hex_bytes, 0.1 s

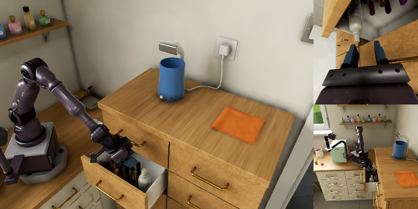R -97 705 629, 49 85 18, -35 0 94, 41. Camera 1722, 0 59 81, 100 0 0

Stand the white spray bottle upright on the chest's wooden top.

7E479B8597E67F97E87D0
